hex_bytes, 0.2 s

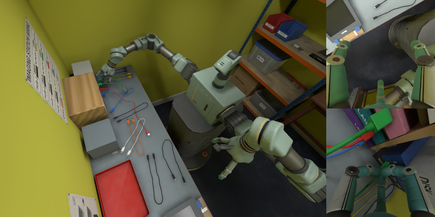R -376 825 780, -53 81 -26, -73 -28 62, 0, tips 0 -7 134, 6 4 131, -7 7 134. L 315 588 174, 0 100 0, -50 0 87, 142, tips 0 82 147, 71 -41 147, -71 -41 147. Base. Camera 1714, 7 82 56, 100 -9 0

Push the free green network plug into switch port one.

82B81E8137EC8467EFFFF800800800800800800800800800800800800800800800000800800800800800800800800800800800800
